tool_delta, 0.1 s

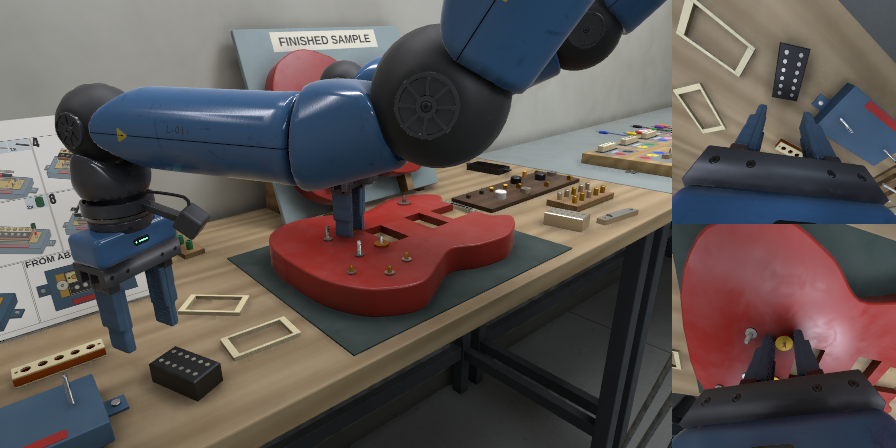R 10 279 742, 0 100 0, 51 0 86, 29. L -227 281 459, 0 100 0, -50 0 -86, 48. Base. Camera 340, -2 35 94, 100 5 0

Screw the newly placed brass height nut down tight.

R500500500500500496500
